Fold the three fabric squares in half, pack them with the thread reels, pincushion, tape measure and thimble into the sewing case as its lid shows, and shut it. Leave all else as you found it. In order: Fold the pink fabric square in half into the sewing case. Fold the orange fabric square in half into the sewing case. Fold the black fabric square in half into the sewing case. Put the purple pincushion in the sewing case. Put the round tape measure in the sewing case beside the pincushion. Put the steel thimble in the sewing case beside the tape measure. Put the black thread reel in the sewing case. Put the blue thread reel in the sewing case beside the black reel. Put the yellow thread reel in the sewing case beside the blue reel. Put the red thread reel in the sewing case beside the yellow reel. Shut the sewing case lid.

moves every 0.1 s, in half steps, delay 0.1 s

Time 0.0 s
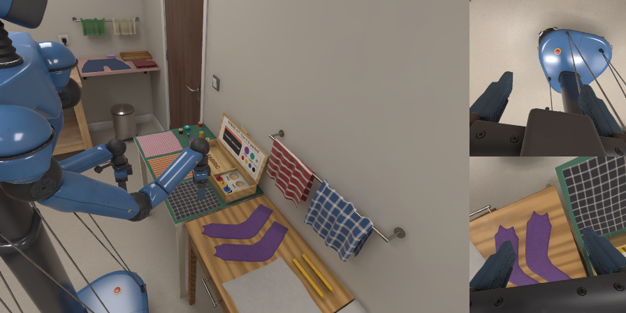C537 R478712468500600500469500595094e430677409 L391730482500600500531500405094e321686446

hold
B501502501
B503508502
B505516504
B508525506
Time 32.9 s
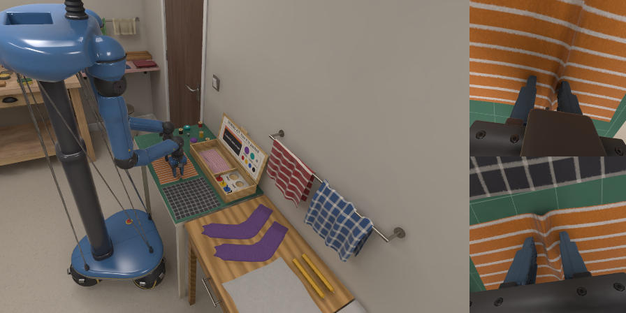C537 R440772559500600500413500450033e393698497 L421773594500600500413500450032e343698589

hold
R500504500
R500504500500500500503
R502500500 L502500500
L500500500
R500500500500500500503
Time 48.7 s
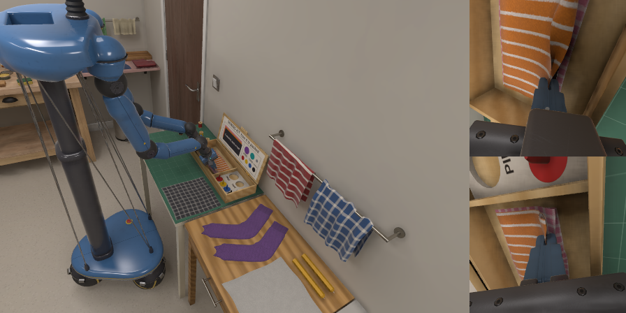C537 R493766575536591521421542455002e412694512 L473766609536591522421542455003e376689591

hold
L500498500
hold
hold
hold
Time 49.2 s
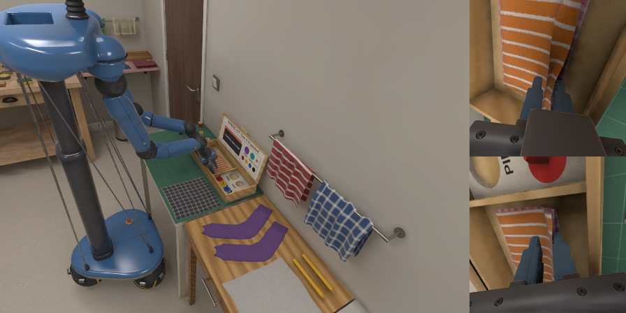C537 R492766575536591521421542455018e412694512 L473766609536591522421542455018e376690591

hold
R496486498 L494488499
R490472495500500500504 L490472495500500500504
R485456491 L485456489
R485444487498500502507 L483444487498500502508
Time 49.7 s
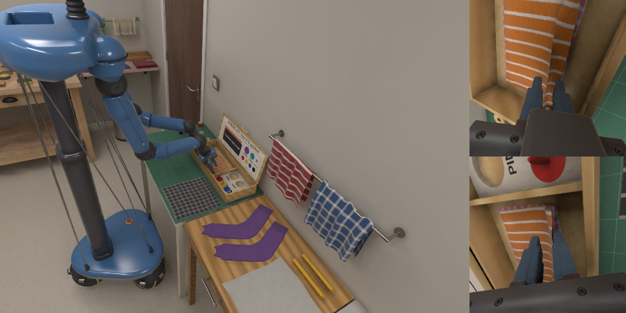C537 R491762574536591521421542455018e410695511 L471762609536591522421542455018e373691591

R484436483497500506500 L484436483496500504500
R488436479497500506505 L488436479497500506505
R489458471495500508500 L488458473495500510500
R488482461495500510506 L487482465495500510505
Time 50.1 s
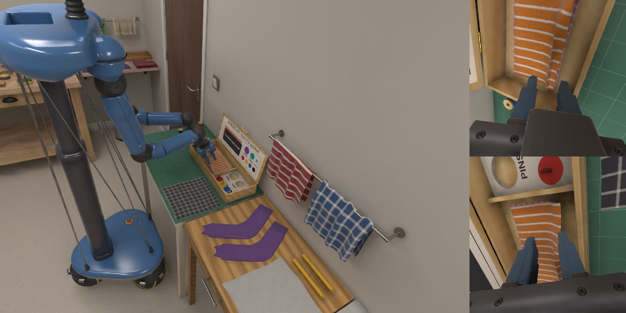C537 R488749570533592519420538454030e407696508 L468749604533592519420538454031e369692590

R490492451495500510500 L490492451495500510500
R488496437493500511505 L490494437493500511506
R489498427493500511500 L489496427493500511500
R491496420493500511506 L491498420493500511505
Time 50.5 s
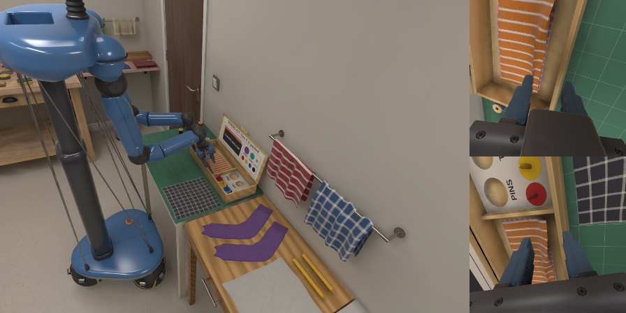C537 R485747558525596515417529453041e405696505 L466747592525596515417529453042e371692587

R491498418493500511500 L491498417493500511500
R491500418493500511503 L491498417495500510504
R489500423493500511500 L491498422495500510500
R487500427495500508500 L487502427493500511500
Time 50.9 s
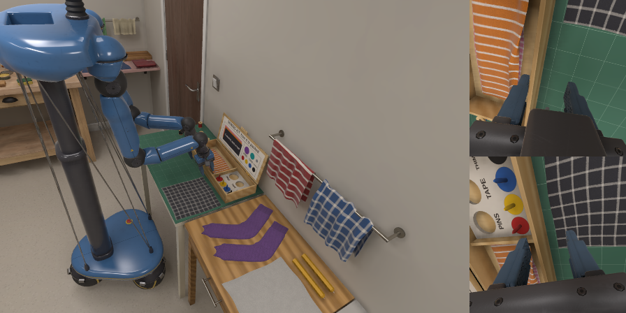C537 R484747542518598511415521451050e402697500 L464747576518598511415522451051e374690582

R486504429495500508500 L486504429493500509500
R484508431493500509503 L484508431495500508500
R484514433495502508500 L484512433495500508500
R484518433495502508500 L484516435495500508504
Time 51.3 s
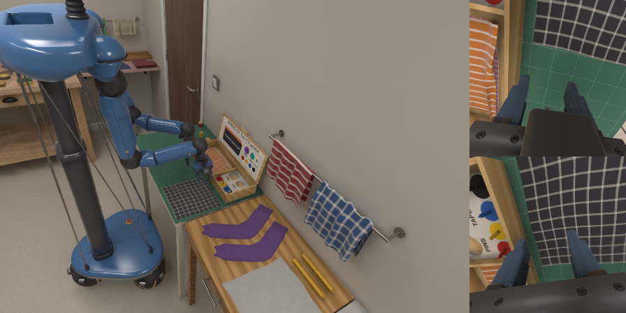C537 R481748526512599507414513451053e398698497 L461748560511599507414513451051e378688577

R484520433495500508500 L482520435495502508500
R482522435495500508500 L484522435495502508505
R483524439495500508500 L484524437495500508500
R483524445495500507503 L483522445495498507500
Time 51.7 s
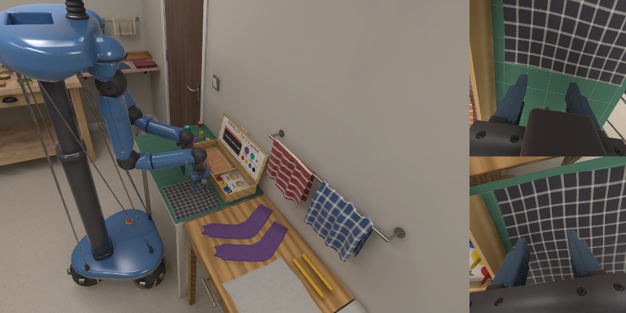C537 R477752511505600504413506451053e395698496 L457752546505600503413506451056e381685572

R486518457494500505500 L486518457496500504500
R489514469496500504500 L489514469496500504500
R494508482 L495508484
L498502496
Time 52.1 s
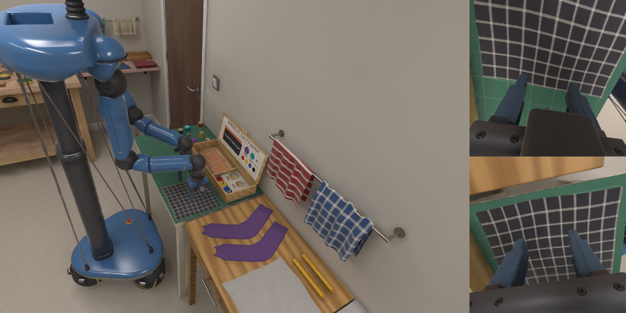C537 R474757500500600501413500451056e394698495 L454757535500600500413500450056e383683568

hold
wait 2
L500500500
hold
hold
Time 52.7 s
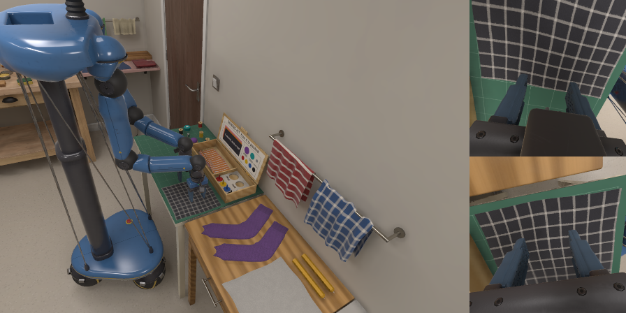C537 R474757500500600500413500451056e394698495 L454757535500600500413500450056e383683567

R500508500 L500508500
R500518500 L500518500
R500530500 L500530500
R500540498 L502540500
